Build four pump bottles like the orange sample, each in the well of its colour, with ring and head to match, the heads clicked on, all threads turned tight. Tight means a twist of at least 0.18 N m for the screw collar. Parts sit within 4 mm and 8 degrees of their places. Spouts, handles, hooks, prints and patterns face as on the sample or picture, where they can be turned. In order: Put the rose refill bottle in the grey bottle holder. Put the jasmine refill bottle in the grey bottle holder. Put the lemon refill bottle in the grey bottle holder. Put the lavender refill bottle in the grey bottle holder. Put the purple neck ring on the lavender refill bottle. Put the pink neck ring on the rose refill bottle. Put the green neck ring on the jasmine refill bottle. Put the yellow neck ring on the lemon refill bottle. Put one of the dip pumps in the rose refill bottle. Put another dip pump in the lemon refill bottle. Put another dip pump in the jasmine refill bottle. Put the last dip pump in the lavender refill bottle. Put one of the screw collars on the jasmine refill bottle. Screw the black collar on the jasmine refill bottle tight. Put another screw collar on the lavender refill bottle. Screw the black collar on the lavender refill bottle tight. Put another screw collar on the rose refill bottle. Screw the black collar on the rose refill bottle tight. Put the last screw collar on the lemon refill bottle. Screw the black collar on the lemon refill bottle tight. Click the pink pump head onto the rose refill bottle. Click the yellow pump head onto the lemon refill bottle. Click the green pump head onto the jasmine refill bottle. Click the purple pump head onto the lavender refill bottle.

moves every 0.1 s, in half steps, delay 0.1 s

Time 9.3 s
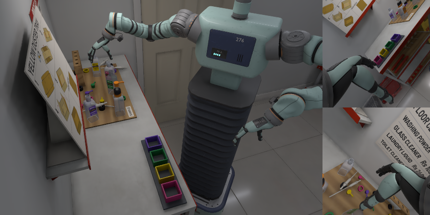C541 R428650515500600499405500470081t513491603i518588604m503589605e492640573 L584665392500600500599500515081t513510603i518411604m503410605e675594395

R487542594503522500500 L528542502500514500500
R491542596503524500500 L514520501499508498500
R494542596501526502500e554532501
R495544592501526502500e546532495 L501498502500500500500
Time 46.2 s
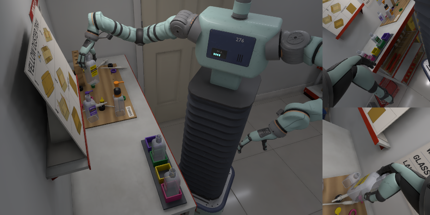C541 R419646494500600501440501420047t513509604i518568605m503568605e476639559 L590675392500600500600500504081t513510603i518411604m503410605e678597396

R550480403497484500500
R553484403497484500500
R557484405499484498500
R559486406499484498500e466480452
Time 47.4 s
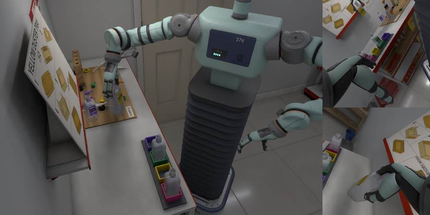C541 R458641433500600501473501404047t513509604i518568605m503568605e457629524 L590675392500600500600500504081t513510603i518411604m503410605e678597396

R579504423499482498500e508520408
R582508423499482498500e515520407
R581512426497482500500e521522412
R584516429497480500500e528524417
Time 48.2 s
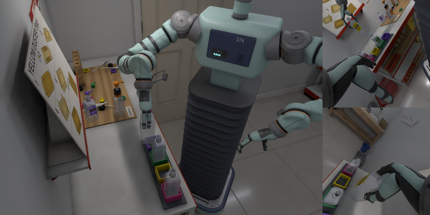C541 R493650401500600501503501400047t513509604i518568605m504568605e465637487 L590675392500600500600500504081t513510603i518411604m503410605e678597397

R567558455499472498500e549538459
R555570465499472498500
R534576478497476500500
R516582491497482500500
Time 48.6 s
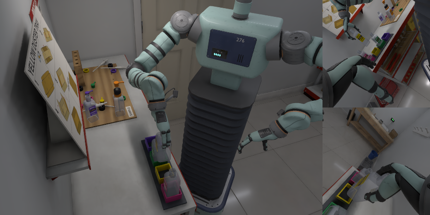C541 R507664391500600501523501403046t512509604i518568605m504568605e475645477 L591675392500600500600500504081t513510603i518411604m503410605e678597397

R506572500
R501554502500498500500
R500528503
hold
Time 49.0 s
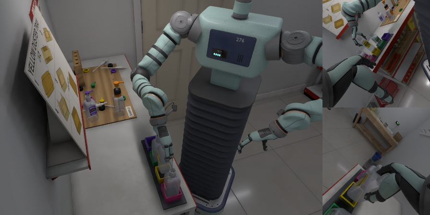C541 R508678390501600501529501404046t512509604i518568605m504568605e480652480 L590675392500600500600500504081t513510603i518411604m503410605e678597397

Rt501511499
hold
hold
hold
R498496504
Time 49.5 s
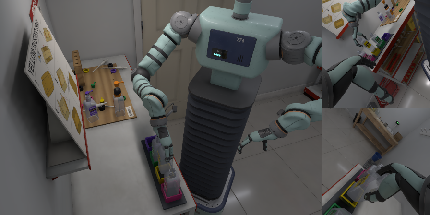C541 R508679390500600501529501404047t512509604i518568605m504568605e480652480 L590675392500600500600500504081t513510603i518411604m503410605e678597397

R497496505
hold
hold
hold
R501510502500498503500
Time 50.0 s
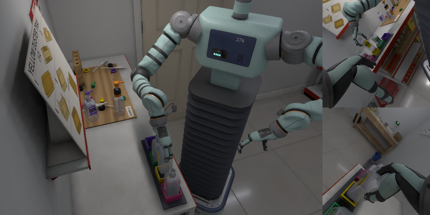C541 R508678391500600501529501404047t512509604i518568605m504568605e480652480 L590675392500600500600500504081t513510603i518411604m503410605e678597397

R503524500498498504500t502511499i499493500
R501530502
R500532503
R500530503
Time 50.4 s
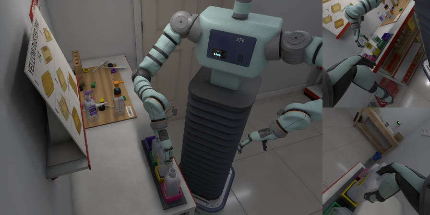C541 R508683390499600500530501405046t513509605i518568605m504568605e481654481 L590675392500600500600500504081t513510603i518411604m503410605e678597397

R500528503
R500524503
R500516503
R500508503
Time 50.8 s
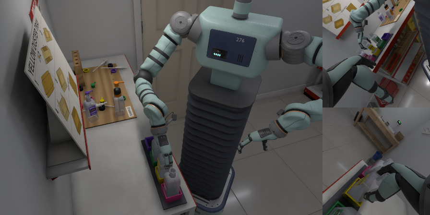C541 R508690390499600500530501405046t514509605i518568606m504568605e483656482 L590675392500600500600500504081t513510603i518411604m503410605e678597397

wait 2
Rt500509499i500495499m500496499
R500496503t500503500i500498500m500499500
Rt500499500i500501500m500501500
Rt500499500i500502500m500502500
Rt500498500i500502500m500502500
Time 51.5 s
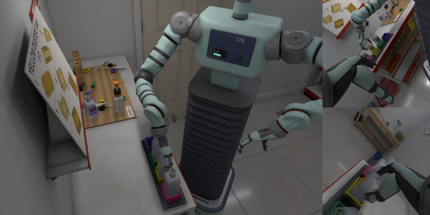C541 R508692390499600500530501405049t514507605i518569605m504569605e483657483 L590675392500600500600500504081t513510603i518411604m503410605e678597397

Rt500498500i500502500m500502500
Rt500496500i500504500m500504500
Ri500504500m500504500
Rt499498500
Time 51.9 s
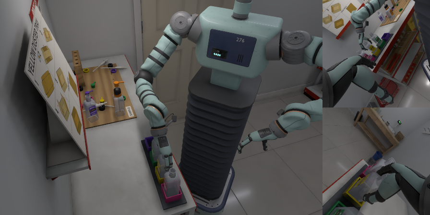C541 R508691391499600500530501405055t514505605i518572605m504572605e483657483 L590675392500600500600500504081t513510603i518411604m503410605e678597397

hold
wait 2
R500474503t500495500i500506500m500506500
R500450503t500489500i500511500m500512500e494488490
R500438503500498500500t500488499i500511500m500513500e490484485
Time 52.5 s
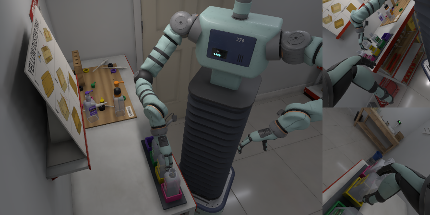C541 R508689390499600500530501404060t513503605i518575606m504575605e483656482 L590675392500600500600500504081t513510603i518411604m503410605e678597397

R498436504t500491499i500508499
R492444515500496500500
R485452529500492500500m500502500
R472458553500490500500
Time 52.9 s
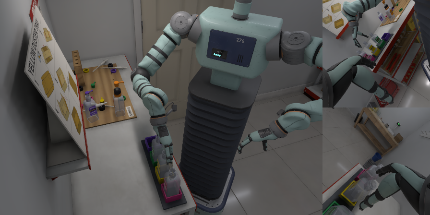C541 R507677392498600500531501405081t513491604i518587605m504588605e479652481 L590675392500600500600500504081t513510603i518411604m503410605e678597397

R460464575502490499500
R450472586502490499500
R444480588500492500500e462488584
R443484587502492499500e470488587
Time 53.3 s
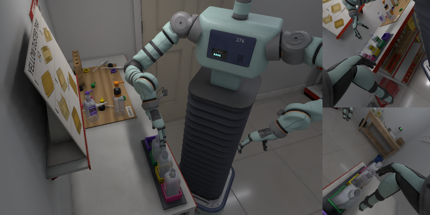C541 R499669406498600500539500408081t513490603i518588605m504589605e470648493 L590675392500600500600500504081t513510603i518411604m503410605e678597397

R442488585502492499500
R436490582502494499500
R435494581502494499500
R432496578500494500500e490478583
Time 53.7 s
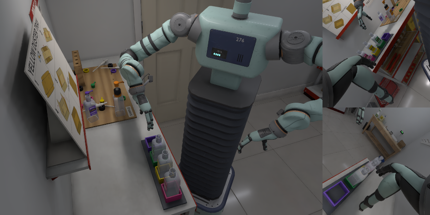C541 R486666425499600500543500410081t513490603i518588605m504589605e464644513 L590675392500600500600500504081t513510603i518411604m503410605e678597396

R428496576500494500500e498480576
R425498576502494499500e501478571
R423498573503494500500e503476561
R422500568501494502500e505480551
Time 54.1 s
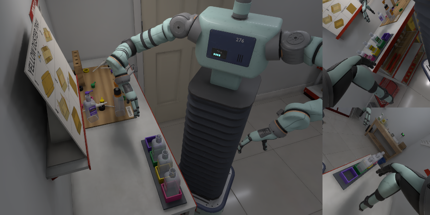C541 R471666442500600499548499412081t513490603i518588605m504589605e463640531 L590675392500600500600500504081t513510603i518411604m503410605e678597396

R419502565500494500500e506482543
R418504564500494500500e505484533
R415504561501494502500e501484523
R412504558501494502500e496484511
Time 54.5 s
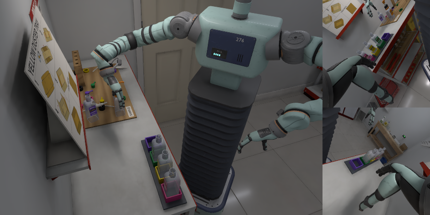C541 R453667456500600499552499415081t513490603i518588605m504589605e464636541 L590675392500600500600500504081t513510603i518411604m503410605e678597396

R413506555501494502500e493486501
R410508552501494502500e489488488
R409510548501492502500
R411512544501492502500
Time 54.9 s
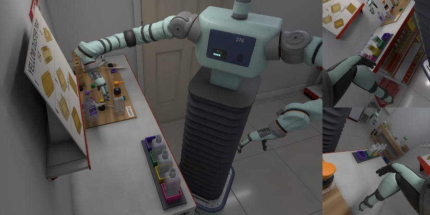C541 R434668468500600499557499418081t513490603i518588605m504589605e463633542 L590675392500600500600500504081t513510603i518411604m503410605e678597396

R418516540501492502500
R438518530501490502500
R462516517501490502500
R482508510
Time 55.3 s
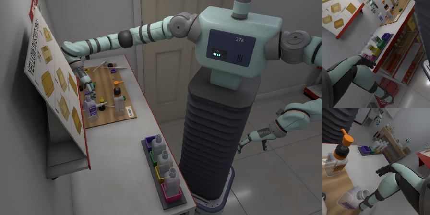C541 R416672476501600499563499422081t513490603i518588605m504589605e459630533 L590675392500600500600500504081t513510603i518411604m503410605e678597396

hold
hold
hold
hold
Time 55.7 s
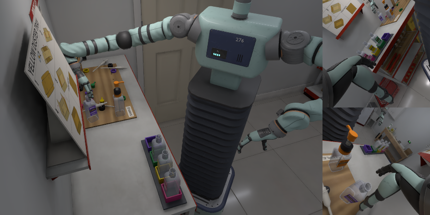C541 R414673477500600499564499423081t513490603i518588605m504589605e458630530 L590675392500600500600500504081t513510603i518411604m503410605e678597396

hold
R504498499
hold
hold
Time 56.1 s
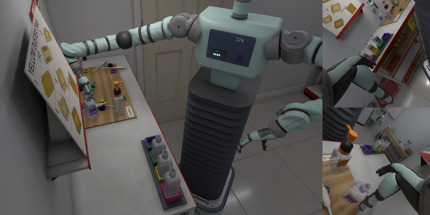C541 R414674477500600500564500423081t513490603i518588605m504589605e458630530 L590675392500600500600500504081t513510603i518411604m503410605e678597396

hold
R504520502t500508501i500495501m500496500
R504544502
R503558503t500507501i500495501m500495500
R503562503t500505500i500496500m500495500
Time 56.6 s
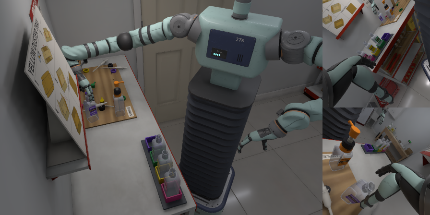C541 R414679477500600499564499423077t513496604i518584606m504586605e459633529 L590675392500600500600500504081t513510603i518411604m503410605e678597396

R503554503t500504500m500495500
R501540502t500504500i500497500m500495500
R503520500t500504500i500497500m500495500
Rt500505500m500495500
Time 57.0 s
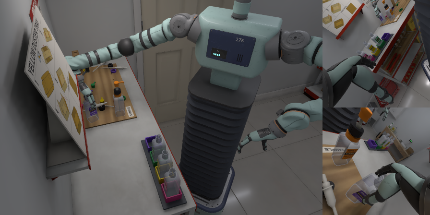C541 R414691477500600499564499423067t513501605i518580606m504580605e461638525 L590675392500600500600500504081t513510603i518411604m503410605e678597396

Ri500497500m500495500
Rt500504500i500497500m500495500
Rt500504500m500495500
Rt500504500i500497500m500495500
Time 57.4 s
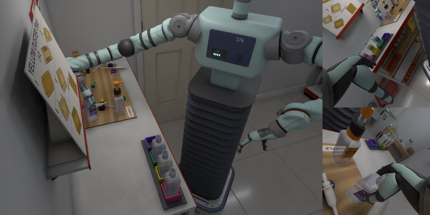C541 R414692477500600499564500423057t513506605i518576606m504575605e461638525 L590675392500600500600500504081t513510603i518411604m503410605e678597396

Rt500504500m500495500
Rt500504500i500497500m500495500
Rt500499500m499500500
Ri500498500
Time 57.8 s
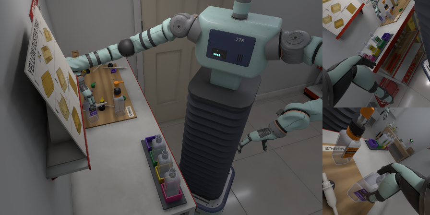C541 R414692477500600499564500423051t513508605i518573606m504570606e461638525 L590675392500600500600500504081t513510603i518411604m503410605e678597396

Ri500497500m500501500
hold
Ri500497500
Ri500497500
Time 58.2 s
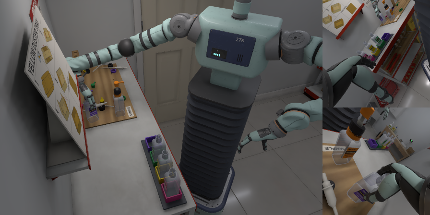C541 R414692477500600500564500423051t513507605i518570606m504571606e461638525 L590675392500600500600500504081t513510603i518411604m503410605e678597396

Rt500502500i500501500m500499500
Rt500507500i500499500m500498500
R501494502t500511499i500496499m500496499
R504478502500498500500t500511499i500494499
R504456502500496500500t500511499i500492499m500494499
R511430501500488500500i500492499m500494499
R521410500500480500500
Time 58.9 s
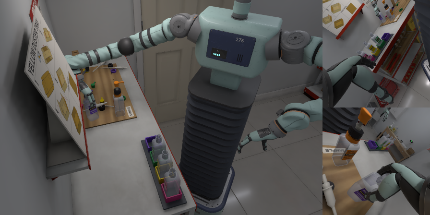C541 R415688477500600500565500424047t513510604i518570605m504570605e460637527 L590675392500600500600500504081t513510603i518411604m503410605e678597396

R540404500500476500500t501511499
R560410498499472498500
R577424494499470498500
R590438488500470497500
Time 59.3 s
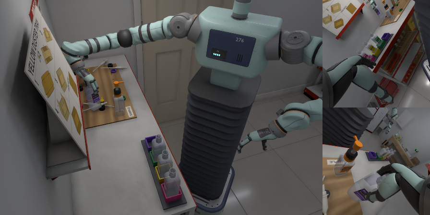C541 R423668477499600500578500437046t513510605i518569605m504569605e459628534 L590675392500600500600500504081t513510603i518411604m503410605e678597396

R599454483500472497500
R602468477500472497500
R603480469500472497500e502506499
R603488463499474498500e500516484
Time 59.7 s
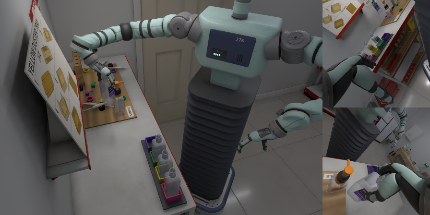C541 R443658473499600500590501456046t513510605i518569605m504569605e459623541 L590675392500600500600500504081t513510603i518411604m503410605e678597396

R599498456499474498500e498522473
R598506448499474496500e495528454
R593514442500474497500e494534439
R589518438499474498500e499538426
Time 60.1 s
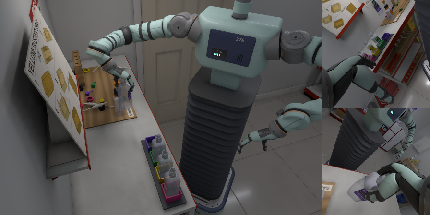C541 R465658463500600500597500475046t513510605i518569605m504569605e459628534 L590675392500600500600500504081t513510603i518411604m503410605e678597396

R582524433499472498500e504542417
R577528430499472498500e510542409
R572536427497472500500e519544403
R564540428497470500500e528540401
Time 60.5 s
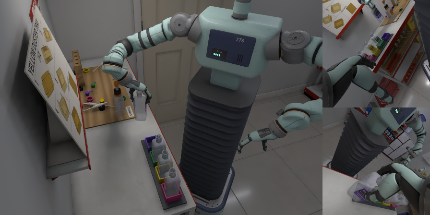C541 R483664448500600501600500496046t513510605i518569605m504569605e459636516 L590675392500600500600500504081t513510603i518411604m503410605e678597396

R553546435499466498500
R542546448499466498500
R528536468497474500500
R512524487497482500500
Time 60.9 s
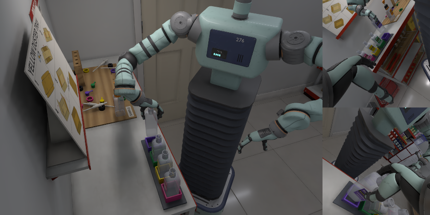C541 R494675433501600501598499521046t513510605i518569605m504569605e465643496 L590675392500600500600500504081t513510603i518411604m503410605e678597396

R503510497497490500500
R500500503
hold
hold
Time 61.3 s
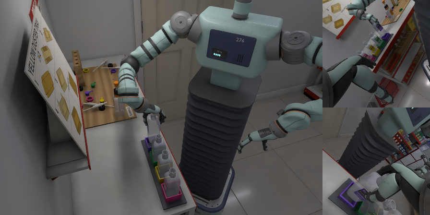C541 R496678431501600500596499529046t513510605i518569605m504569605e467645493 L590675392500600500600500504081t513510603i518411604m503410605e678597397

hold
hold
hold
R500498503
hold
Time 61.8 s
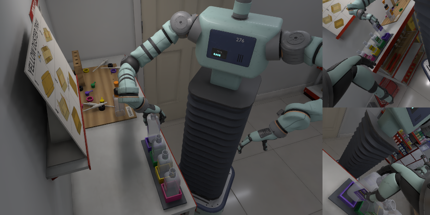C541 R496678431501600500596499529046t513510605i518569605m504569605e467645493 L590675392500600500600500504081t513510603i518411604m503410605e678597397

hold
hold
R498510504497494503500
R498524504495490504500
R501530504497494503500
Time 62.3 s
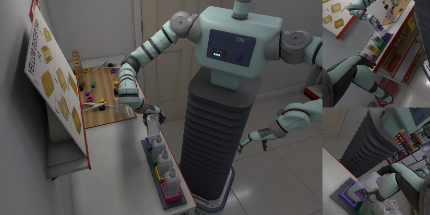C541 R495680432500600498595501532046t513510605i518569605m504569605e468645493 L590675392500600500600500504081t513510603i518411604m503410605e678597397

R501532504
R500530503
R500528503e517524501
R500524503e517520501
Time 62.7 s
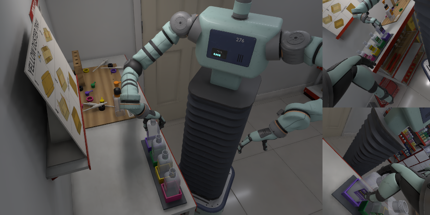C541 R495688432499600498594502533046t513510605i518569605m504569605e470649494 L590675392500600500600500504081t513510603i518411604m503410605e678597397

R500518503
hold
R501500502
hold
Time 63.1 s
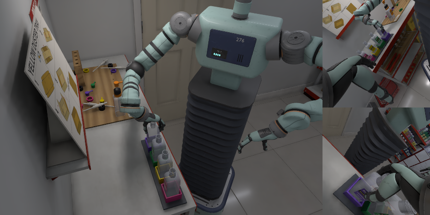C541 R495692432499600498594502533046t513510605i518569605m504569605e473652494 L590675392500600500600500504081t513510603i518411604m503410605e678597396

hold
Rt500509499i500495500m500497500
Rt500503500i500498500m500499500
Rt500499500i500501500m500501500
Rt500499500i500501500m500501500
Rt500498500i500502500m500502500
Rt500498500i500502500m500502500
Rt500496500i500505500m500504500
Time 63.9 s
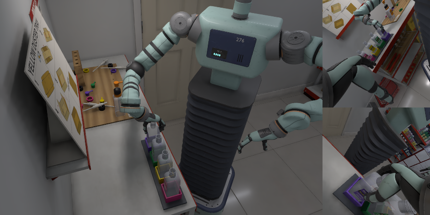C541 R495691432499600497594502533051t513507605i518571605m504570605e473652494 L590675392500600500600500504081t513510603i518411604m503410605e678597396

Ri500504500
hold
hold
hold
hold
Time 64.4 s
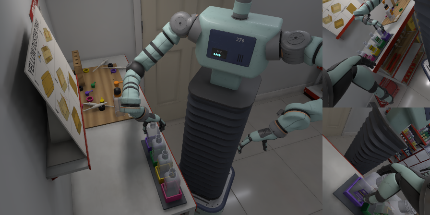C541 R495691432499600497594502533058t513504605i518575605m504574605e473652494 L590675392500600500600500504081t513510603i518411604m503410605e678597396

R500476503500504500500t500495500i500505500m500506500
R500454506500512500500t500493500i500507500m500508500
R496446511500522500500
R493444517500530500500
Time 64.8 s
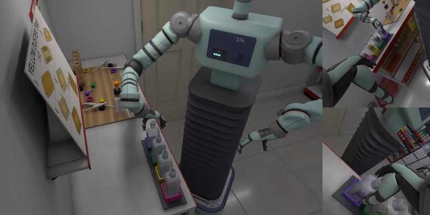C541 R495685432498600498596502527069t513499605i518580605m503580605e471650495 L590675392500600500600500504081t513510603i518411604m503410605e678597396

R491446524500534500500
R488450532499536498500e481490548
R485456540500536497500e485492559
R480462547502536499500e486488566
